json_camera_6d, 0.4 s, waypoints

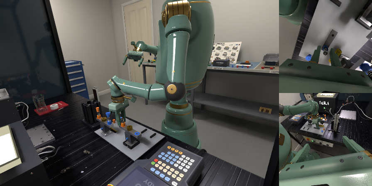R -57 -209 1073, -29 78 -55, -95 -15 28, 110. L -97 154 805, 9 94 33, -50 33 -80, 31. Base. Camera 450, -8 -94 -33
{"right": {"position": [-0.057, -0.209, 1.073], "rotation": [-0.136, -0.603, -0.786, -0.948, -0.152, 0.281], "gripper": 0.110}, "left": {"position": [-0.097, 0.154, 0.805], "rotation": [0.864, 0.087, -0.496, -0.495, 0.331, -0.803], "gripper": 0.031}, "base": [0.000, 0.000, 0.000]}

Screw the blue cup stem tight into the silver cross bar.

{"right": {"position": [-0.057, -0.209, 1.074], "rotation": [-0.137, -0.606, -0.784, -0.948, -0.151, 0.282], "gripper": 0.110}, "left": {"position": [-0.096, 0.166, 0.809], "rotation": [0.859, 0.094, -0.504, -0.505, 0.327, -0.799], "gripper": 0.031}, "base": [0.000, 0.000, 0.000]}
